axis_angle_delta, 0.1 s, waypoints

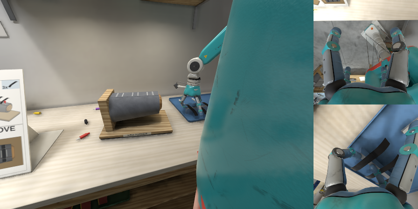R 229 -612 899, -1 1 -100, -70 -71 0, 29, tips 0 -21 111, 97 0 108, 0 21 111, -96 0 108. L 351 -49 1260, 0 0 -100, 0 -100 0, 126, tips 0 73 123, 73 0 123, 0 -73 123, -73 0 123. Base. Head -59 27. Camera 122 -79 1178, 45 -77 -45, -86 -51 0

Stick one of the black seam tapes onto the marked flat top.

right position: 0.0 -0.1 -0.4; rotation: -0.94 -0.25 -0.25 0.1; gripper: 2.9; index: -0.1 0.0 0.1; middle: 0.0 0.0 0.0; ring: 0.0 0.0 0.0
left position: 0.1 -0.1 0.0; rotation: 0.97 -0.18 0.15 0.1
base: 0.0 0.0 0.0
head: 0.2 0.0
